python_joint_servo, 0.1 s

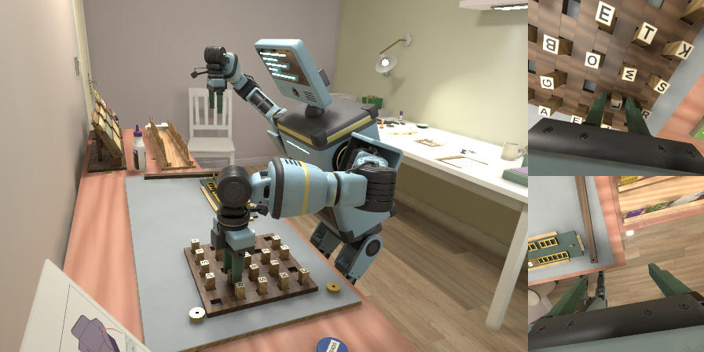R joints 168 62 -104 105 -55 116 -132, 365 -350 1257, 0 0 -100, 0 -100 0, 110. L joints 132 58 -106 76 -81 92 -156, 551 460 1034, 0 0 -100, -13 99 0, 33. Torso joints 435. Base. Camera 761 1087 1509, -38 -86 -35, -92 39 4
right.servo_j([2.937, 1.080, -1.823, 1.825, -0.963, 2.026, -2.310])
right.gripper.move(0.110)
left.servo_j([2.302, 1.011, -1.853, 1.322, -1.410, 1.606, -2.725])
left.gripper.move(0.033)
torso.move(0.435)
base.move(0.000, 0.000, 0.000)

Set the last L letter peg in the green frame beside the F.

left.gripper.move(0.000)
